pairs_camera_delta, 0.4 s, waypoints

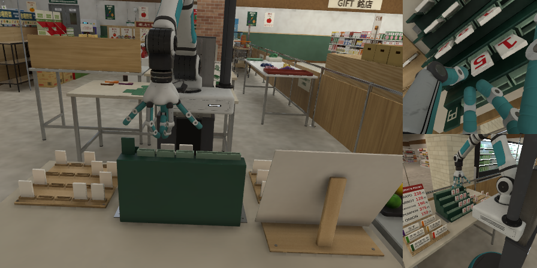R -117 -6 868, -4 94 33, 0 34 -94, 18, tips 0 -17 147, 110 -36 132, 10 14 146, -10 13 146, -112 -37 129. Base. Camera 531, 4 -94 -34

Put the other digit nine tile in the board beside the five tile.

position x=-145 y=-5 z=+77 rotation rx=+0.2 ry=+0.0 rz=+0.0 grip=+1 thumb thumb_x=+0 thumb_y=+0 thumb_z=+0 index index_x=+3 index_y=-1 index_z=-3 middle middle_x=+0 middle_y=+0 middle_z=+0 ring ring_x=+0 ring_y=+0 ring_z=+0 little little_x=+0 little_y=+0 little_z=+0 | base forward=+0 left=+0 turn_left=+0.0
